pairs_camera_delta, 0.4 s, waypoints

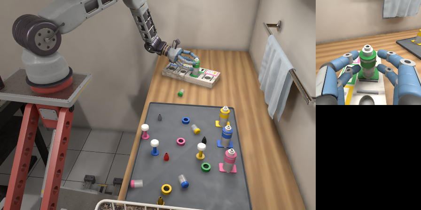R 192 -222 1348, 87 46 -17, -43 55 -72, 38, tips 19 -27 145, 18 27 146, -18 27 146, -18 -26 146. Base. Camera 739, -1 -80 -60

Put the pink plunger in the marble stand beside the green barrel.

position x=-38 y=-34 z=-60 rotation rx=-4.9 ry=-7.3 rz=+1.2 grip=+3 thumb thumb_x=+0 thumb_y=-2 thumb_z=+1 index index_x=+0 index_y=+0 index_z=+0 middle middle_x=+0 middle_y=+1 middle_z=+0 ring ring_x=+0 ring_y=-3 ring_z=+1 | base forward=+0 left=+0 turn_left=+0.0
